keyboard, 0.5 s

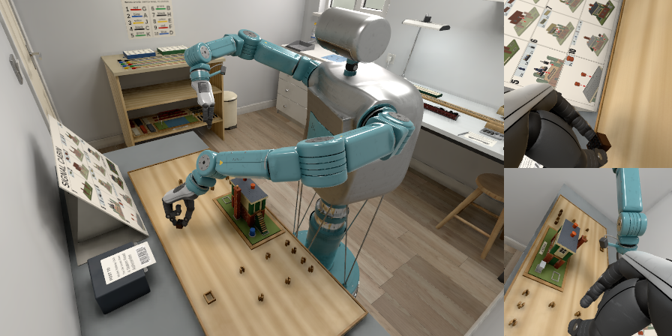R -132 446 865, 0 100 0, 23 0 -97, 9, tips 15 29 124, 15 64 126, 7 43 74. L -186 608 557, -2 98 -21, 100 0 -9, 5, tips 15 -32 124, 16 -59 126, 7 -45 63. Base. Camera 680, 2 59 81, 100 -4 0

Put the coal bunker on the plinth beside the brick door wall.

R> x1 L> d52 r1 w82 q19 x5
